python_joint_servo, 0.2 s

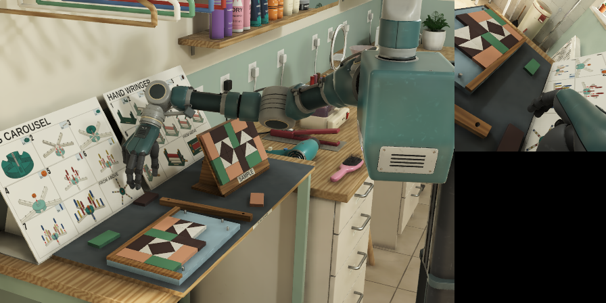R joints 53 41 -35 55 88 -83 -74, 625 -299 959, 1 2 -100, 31 95 2, 83, tips 15 -2 124, 23 96 126, 7 96 126, -10 40 66, -22 39 59. Torso joints 787. Base. Camera 246 1249 1609, 10 -93 -34, -99 -11 1
arm.servo_j([0.924, 0.718, -0.619, 0.960, 1.540, -1.449, -1.290])
arm.gripper.move(0.083)
arm.move_thumb(0.015, -0.002, 0.124)
arm.move_index(0.023, 0.096, 0.126)
arm.move_middle(0.007, 0.096, 0.126)
arm.move_ring(-0.010, 0.040, 0.066)
arm.move_little(-0.022, 0.039, 0.059)
torso.move(0.787)
base.move(0.000, 0.000, 0.000)

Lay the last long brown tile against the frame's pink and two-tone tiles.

arm.servo_j([0.923, 0.700, -0.624, 0.916, 1.528, -1.432, -1.328])
arm.move_index(0.023, 0.096, 0.125)
arm.move_little(-0.021, 0.039, 0.059)
